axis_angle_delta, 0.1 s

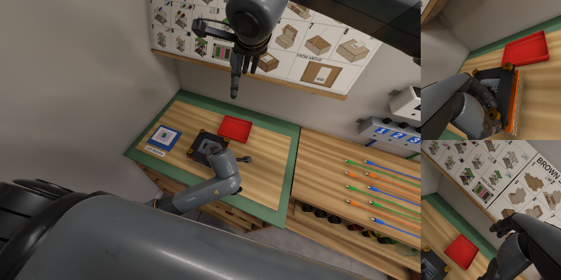R 503 49 454, 0 0 -100, 100 0 0, 96, tips 17 -13 122, 29 106 123, 6 107 125, -18 107 121. L 415 77 114, 0 -1 -100, -85 -53 1, 18, tips 17 -28 123, 25 -63 124, 6 -63 124, -13 -42 57. Base. Head 16 56. Camera 118 20 713, 54 15 -83, 28 -96 0

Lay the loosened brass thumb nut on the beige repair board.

right position: 0.0 0.0 0.0
left position: 0.1 0.2 0.8; gripper: 0.4; thumb: 0.3 -1.6 -0.4; index: -0.1 0.7 -0.2; middle: 0.0 0.7 -0.3; ring: 0.0 0.1 0.1
base: 0.0 0.0 0.0
